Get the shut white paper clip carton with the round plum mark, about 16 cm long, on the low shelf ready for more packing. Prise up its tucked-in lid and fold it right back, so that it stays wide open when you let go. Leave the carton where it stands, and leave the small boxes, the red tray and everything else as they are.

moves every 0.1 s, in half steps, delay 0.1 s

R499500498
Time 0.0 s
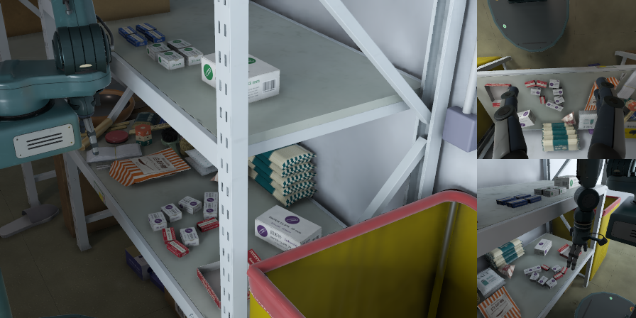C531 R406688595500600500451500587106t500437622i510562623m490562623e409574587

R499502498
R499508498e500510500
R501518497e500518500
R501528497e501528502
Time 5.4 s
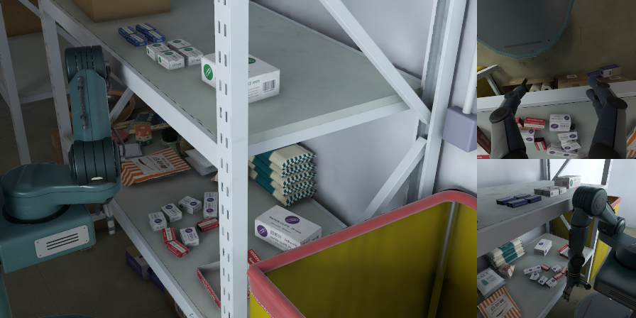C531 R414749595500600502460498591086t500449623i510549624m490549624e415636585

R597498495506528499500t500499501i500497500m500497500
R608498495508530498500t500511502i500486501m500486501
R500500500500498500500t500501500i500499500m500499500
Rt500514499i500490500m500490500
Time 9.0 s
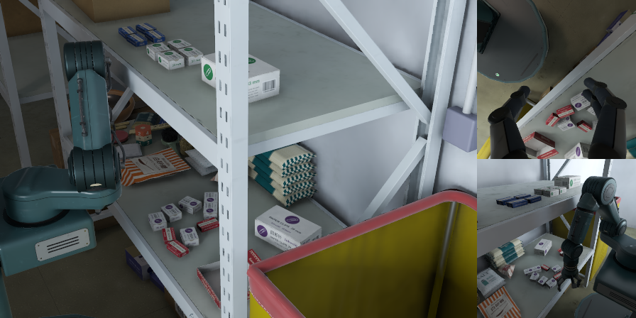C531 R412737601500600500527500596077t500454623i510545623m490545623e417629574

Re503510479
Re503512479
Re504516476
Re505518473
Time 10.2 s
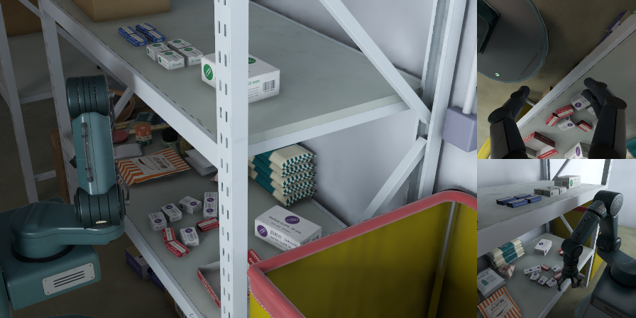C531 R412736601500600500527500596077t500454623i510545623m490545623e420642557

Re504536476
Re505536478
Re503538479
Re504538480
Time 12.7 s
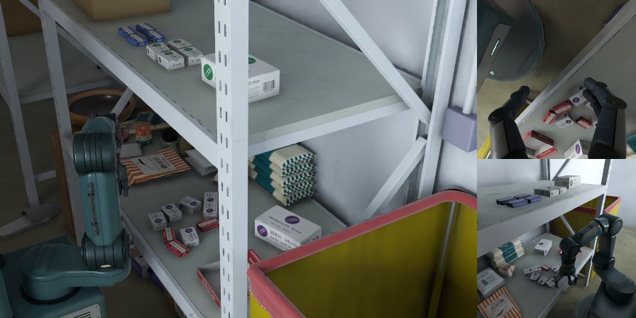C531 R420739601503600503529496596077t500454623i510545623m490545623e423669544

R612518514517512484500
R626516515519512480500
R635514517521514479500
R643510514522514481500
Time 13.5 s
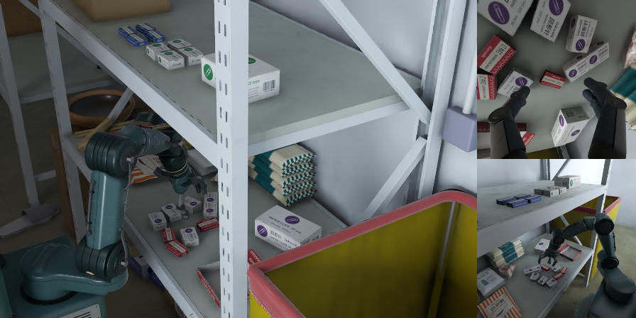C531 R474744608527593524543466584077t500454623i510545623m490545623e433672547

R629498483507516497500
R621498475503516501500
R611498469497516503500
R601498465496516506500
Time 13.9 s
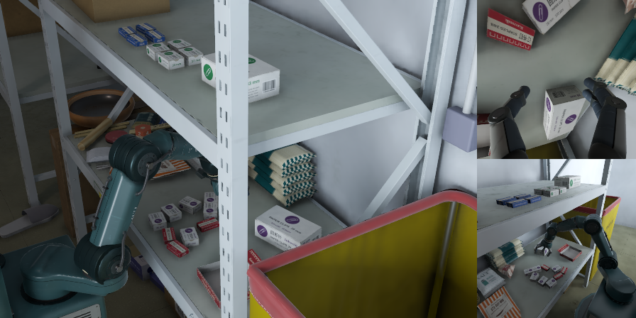C531 R502744605531592525551461577077t500454623i510545623m490545623e445677551

R590498465494514507500
R583498464493512508500
R575498468492512506500
R566498472494510505500
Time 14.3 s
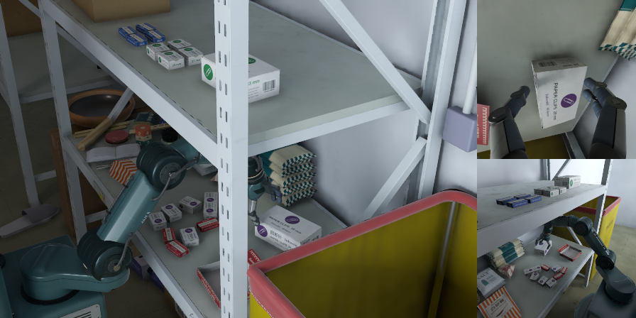C531 R522744597528594518561468572077t500454623i510545623m490545623e458685555

R556498479495508503500
R547498483496508502500
R534498489
R521498493
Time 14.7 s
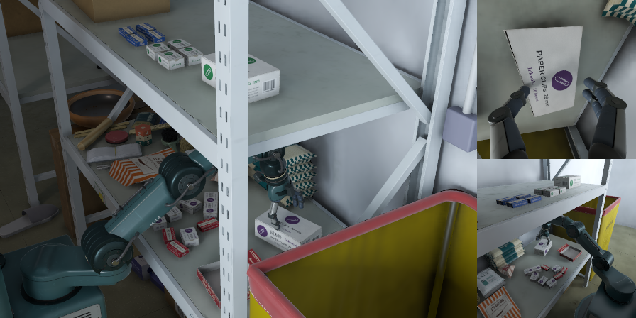C531 R535744592525596512567474569077t500454623i510545623m490545623e470696561

R509498496499502498500
hold
hold
hold
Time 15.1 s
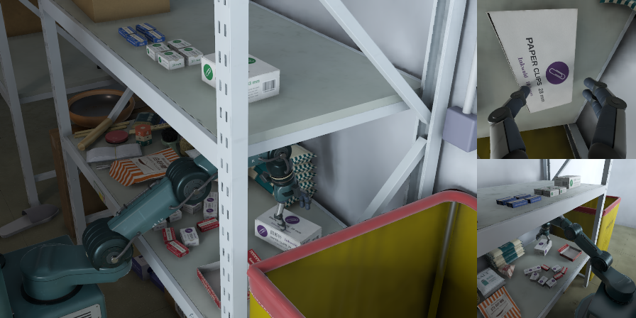C531 R537744591526596511568474569077t500454623i510545623m490545623e471698561

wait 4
R495498503497500499500
R491498504494500496500
R485498511488500492500
R481498515482500489500
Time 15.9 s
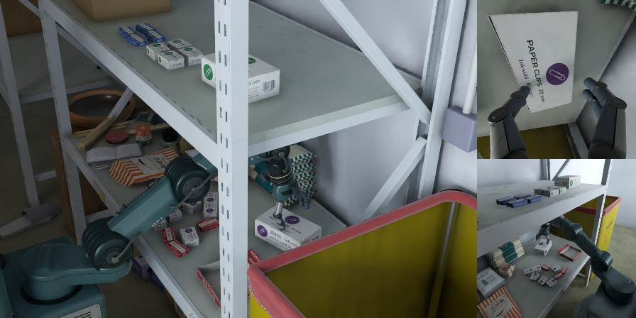C531 R537744592527596509568474569077t500454623i510545623m490545623e469697562

R475498522476500487500
R471498524474500486500e473492532
R469500528471500485500e472498535
R468500526471502485500
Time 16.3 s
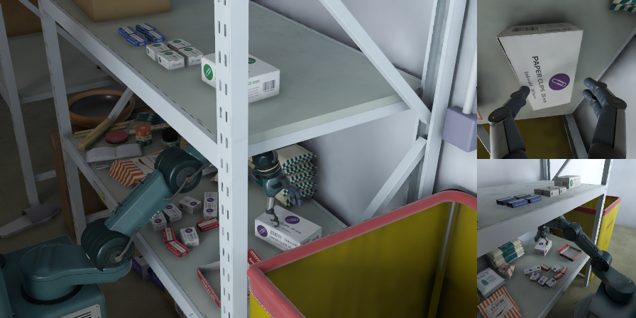C531 R532744596536593494565480573077t500454623i510545623m490545623e464693567

R469498528473502484500
R470498525473500484500
R473500523475500485500
R478500519479500488500
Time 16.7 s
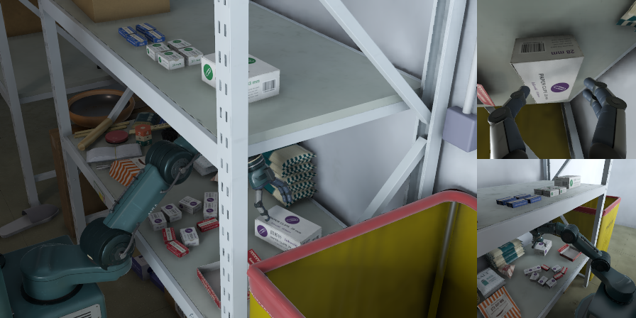C531 R525744602547584473564488576077t500454623i510545623m490545623e457693577

R483500512485500491500
R490498507489500496500
R495498503495500498500
hold
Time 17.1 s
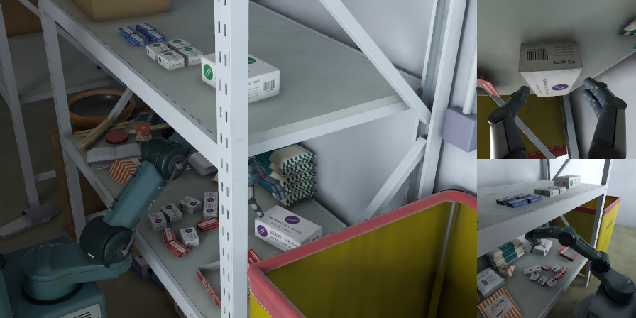C531 R522744604552578465563492577077t500454623i510545623m490545623e455694580

hold
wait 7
R501500497
R503506497500502500500
R504514494
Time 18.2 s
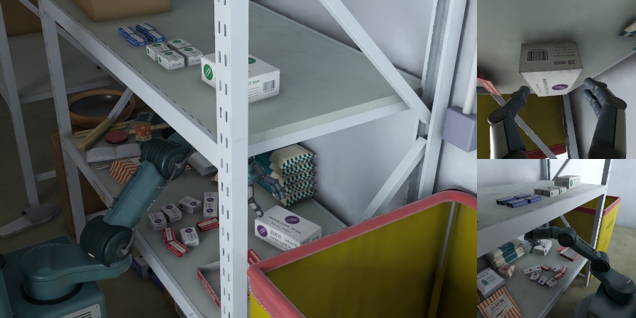C531 R522744604552578465563493577077t500454623i510545623m490545623e455694581

R503518497500502500500
R501516497
R499506498
R499500498
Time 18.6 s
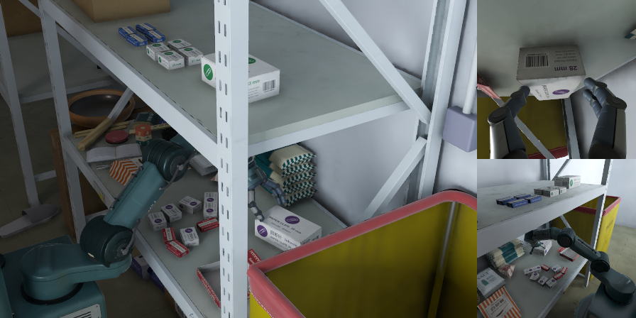C531 R523747604551578464564493576077t500454622i510545623m490545623e456695581

hold
R499502498
R499504498
hold
R502506499
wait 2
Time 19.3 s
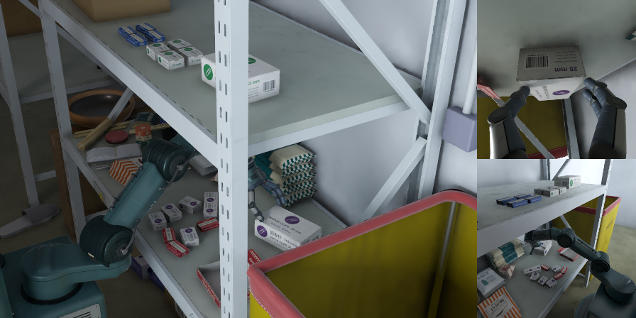C531 R523747604551578463564494576077t500454622i510545623m490545623e456696581

R499504498t500501500
hold
R499506498t500504498i500497499m500497499
Rt500505497i500490492m500491492
R502506499504500498500t500505497i500496497m500495496
Rt500506497i500502502m500495494
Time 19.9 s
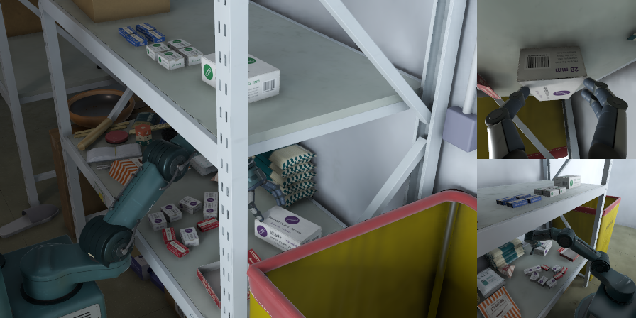C531 R523748604551578463564494576073t500455620i510543622m490541622e456696581

R500504500503500497500t500509496i500501502m500500499
R499504498t500511500i500492499m500496500
R498504496t500517500i500484497m500491501
R496504495t500522498i500480496m500487499
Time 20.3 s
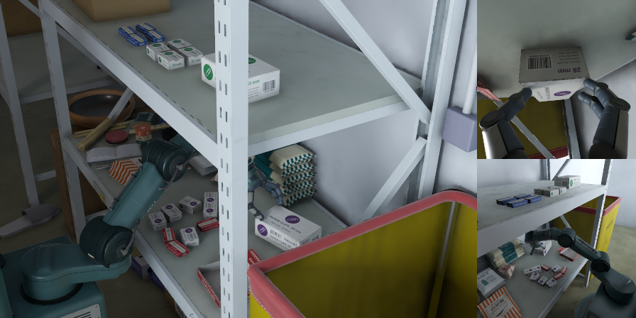C531 R523748604553577464564492576066t500459617i510544620m490536618e456695581

R497506495i500479497m500490499
R498506496t500519497i500477497
Rt500517497i500475497
hold
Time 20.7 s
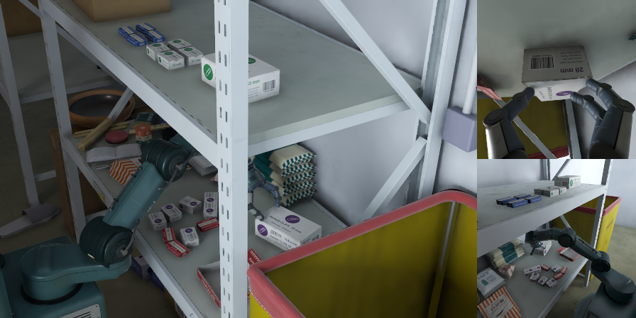C531 R522748603552577463564493576059t500462618i510547620m490525617e456695581

hold
R499506498503500501500
R498504496501500502500
R498504496499500503500
R497504495
R495504494497500503500
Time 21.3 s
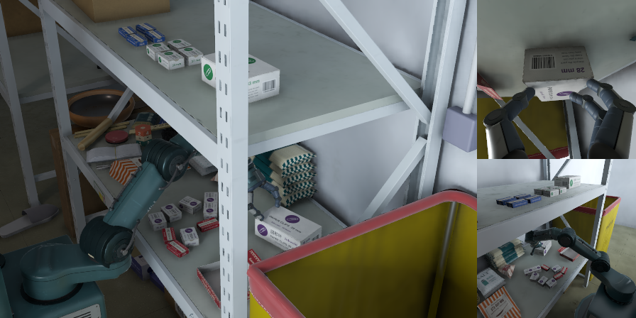C531 R522748603551578463564494576059t500463618i510548619m490525617e456695581

R495502494495500504500i500472497
R497502495494500505500
R497500495493500508500
R497500495491500509500
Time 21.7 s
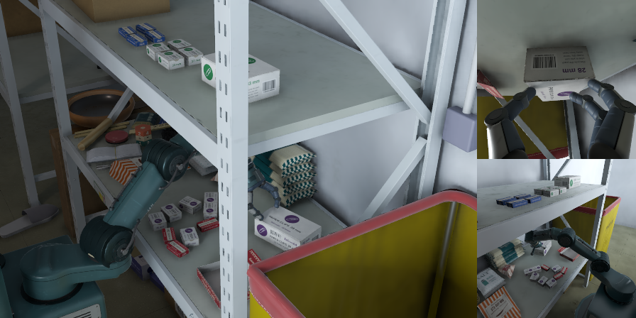C531 R522748603550578462565496576058t500464618i510549619m490525617e456695581

R498500496491500509500t500514497i500472498
R498500496490500511500
R498498496488500512500
R498498496488500512500
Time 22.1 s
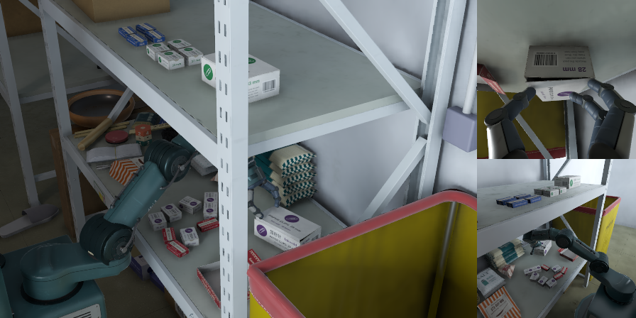C531 R521747603545578457565504576059t500463618i510549619m490525617e457698585

R497500495488500512500
R499498494486498513500
R497498495484498514500i500473499
R498500496488500512500i500471498
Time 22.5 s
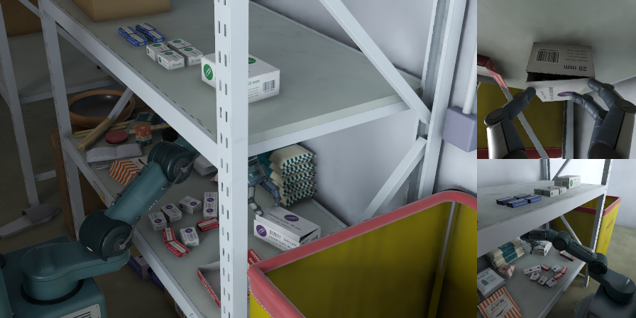C531 R522746603540578453564513576059t500463618i510549619m490525617e459701588

R498502496489500509500i500472498
hold
R497504493494500505500t500511498i500479500
R497502493t500504500i500493501
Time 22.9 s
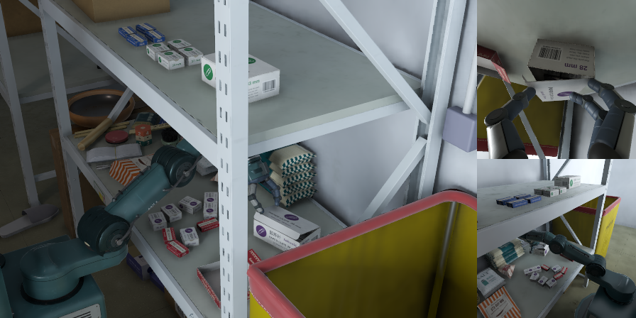C531 R522745603537577448563520575059t500463618i510549619m490525617e460706592

R497500493t500499501i500501501m500501501
R494496492t500497503i500502502m500502503
R492492488499500503500t500495503i500503502m500503505
R499490483510500502500t500495503i500504502m500504506
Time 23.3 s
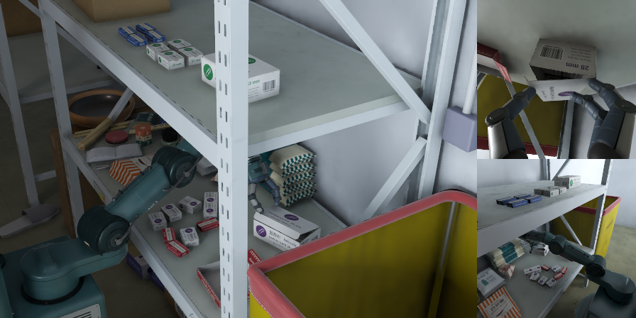C531 R521745602536577447562522575061t500463619i510551619m490526618e460706592

R507490477521500502500t500492502i500502503m500514505
R509490476529500500500t500492501i500498503m500516502
R507490477533500500500i500495502m500515500
R507490477535498499500i500494501m500510499
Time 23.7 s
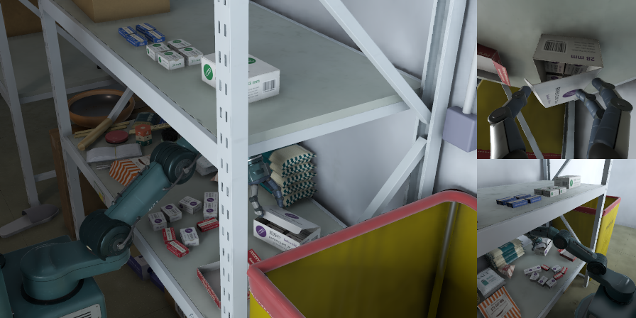C531 R522743599535583458562513577078t500454623i510555622m490538625e460698584

R508490479537498499500m500506499
R506488480538498500500
R504488480538500502500
R504488480540500501500t500499500i500499500m500501500
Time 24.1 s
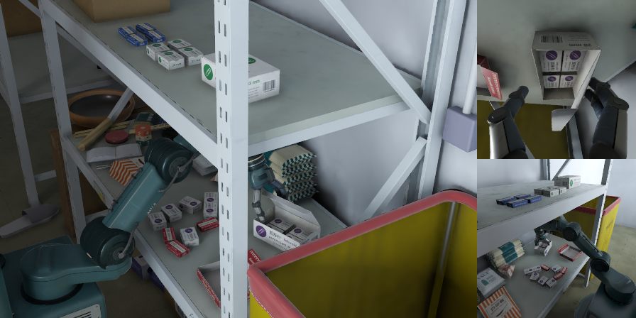C531 R524741595536591481561492579082t500451623i510550623m490547623e459689569

R504488480539498500500m500501500
R504488480538498500500
R503490483538498500500e493488437
R502490486538498500500
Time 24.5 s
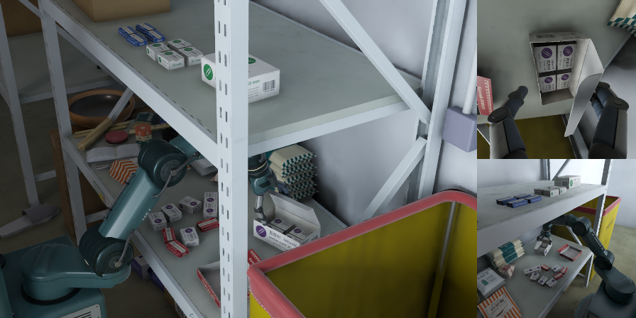C531 R525739592535593507561471574083t500451623i510549623m490548623e457683556

R500490485535498499500
R500492487530500499500
R499494489527500501500
R499494494516500501500
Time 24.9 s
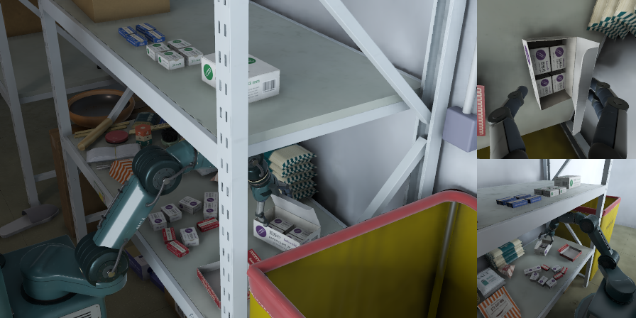C531 R525737589535588531560453565083t500451623i510549623m490548623e455681545

hold
hold
hold
R506496508501498497500
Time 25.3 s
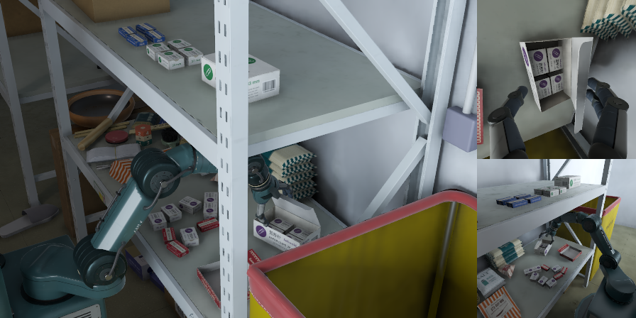C531 R525736589535586537561449561083t500451623i510549623m490548623e454681542

R515492517
R523488527502500495500
R528484531506500493500
R533482533507500492500
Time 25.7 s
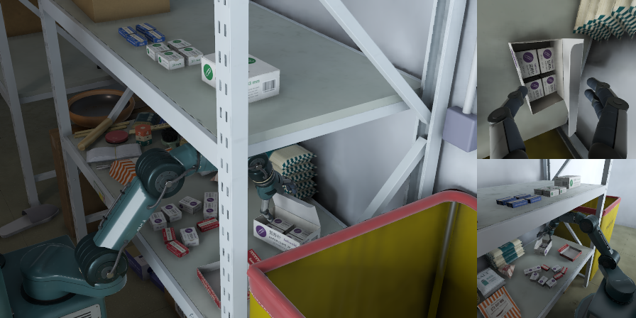C531 R529735593537585538559447561083t500451623i510549623m490548623e457682545

R536480536507500492500
R536478541507500492500
R535476539509500491500
R535474537512500488500
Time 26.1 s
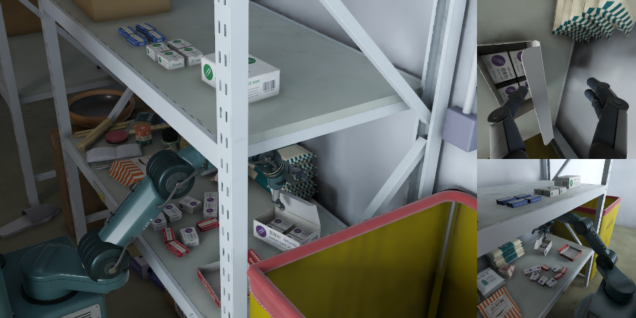C531 R537730601541581543556441558083t500451623i510549623m490548623e462686550

R534474535513500485500
R533482533515500484500
R532490531514500487500
R530500528512500488500
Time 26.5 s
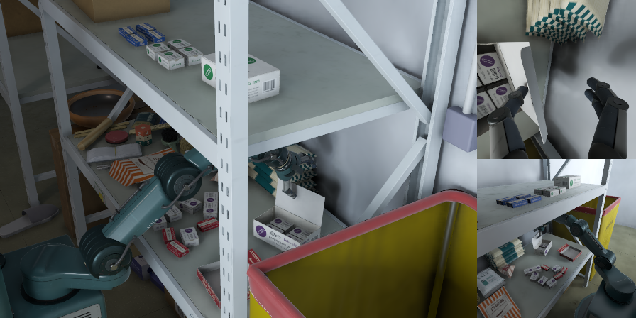C531 R544726609548572550550430552083t500451623i510549623m490548623e465691555

R526508528512500488500
R522512523510500489500
R517514518509502491500
R512514512507500492500
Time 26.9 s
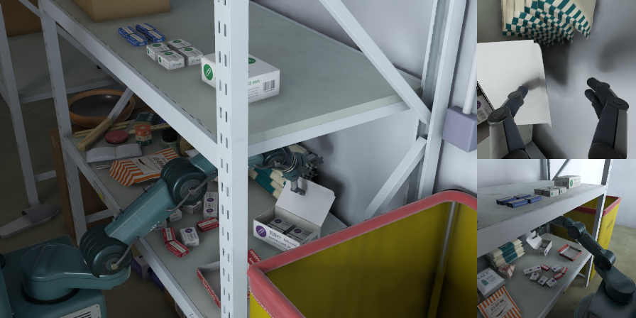C531 R550728615553564555544423546083t500451623i510549623m490548623e468695557

R508514507506500495500
R505510506505500496500
R503506503
R500502500
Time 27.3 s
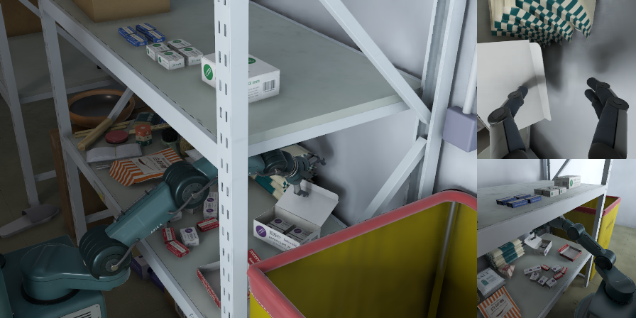C531 R552731617556560558541420543083t500451623i510549623m490548623e469698557

R500500500502500499500
hold
R497498499
hold
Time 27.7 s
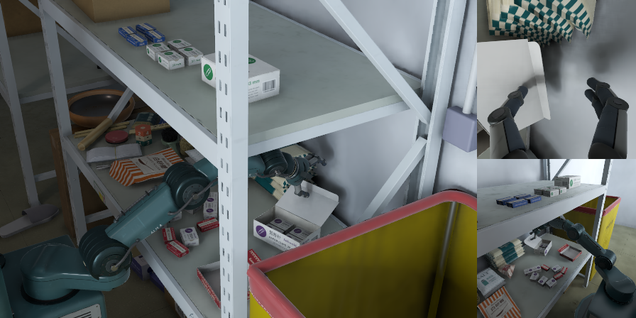C531 R552731617556559558541419542083t500451623i510549623m490548623e469698557

hold
R491498491498500501500t500496500i500504500m500505500
R483496482497500503500t500492500i500508500m500508500
R470494468494500505500i500507500
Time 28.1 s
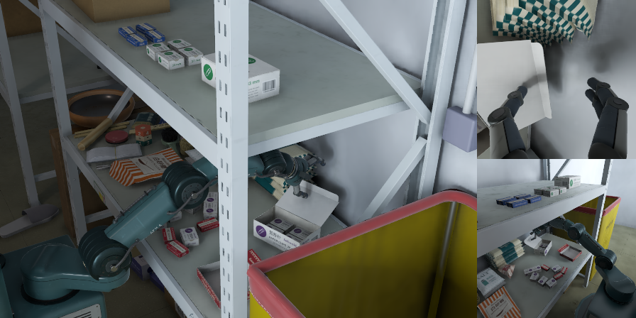C531 R551731615555560557542420543091t500447623i510553623m490552624e468696555

R457494458491500509500
R446494445490500511500
R439494438488500512500
R433494432486500513500
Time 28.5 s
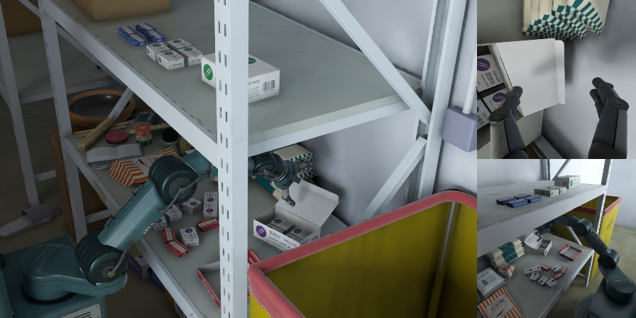C531 R542730606552567553547426548099t500443623i510557623m490556623e463690550

R431492431485500516500e453464451
R433492430485500516500
R436494433486498513500
R443496443488498512500
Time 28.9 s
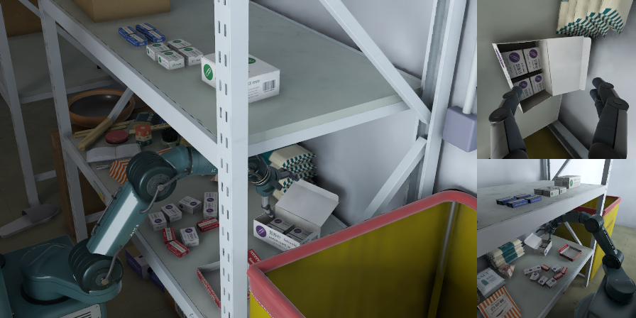C531 R527729591545577546553436555099t500443623i510557623m490556623e453681539

R451496450490500511500
R464496464493500508500
R476496476494500507500
R488498488
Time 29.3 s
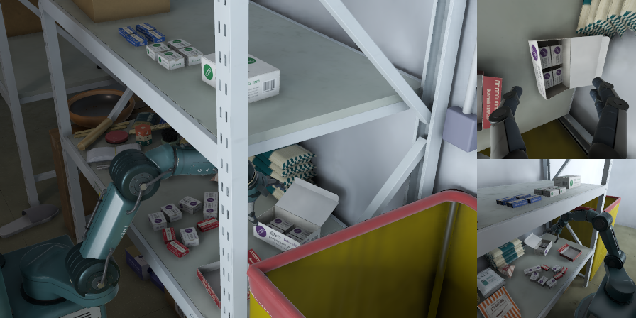C531 R518729582540582541557443559099t500443623i510557623m490556623e445676533

hold
hold
hold
hold
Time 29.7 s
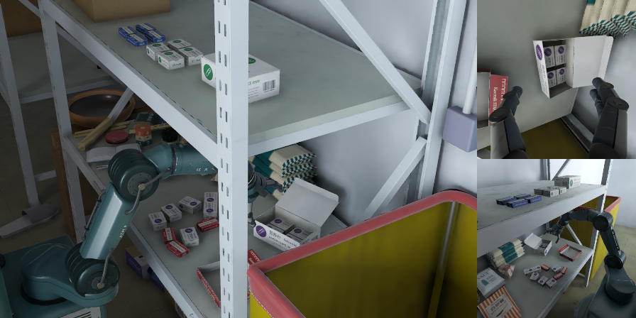C531 R517729581539583540558444560099t500443623i510557623m490556623e444676532

hold
hold
hold
hold
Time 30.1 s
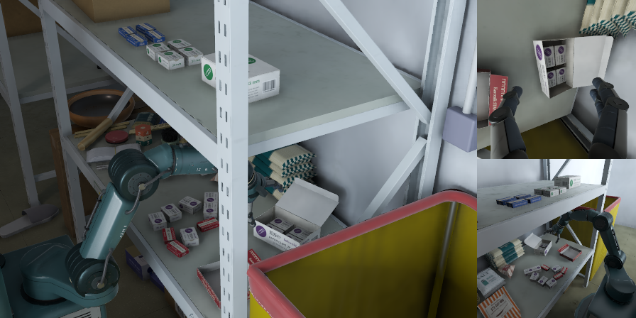C531 R517729581539583540558444560099t500443623i510557623m490556623e444676532

done
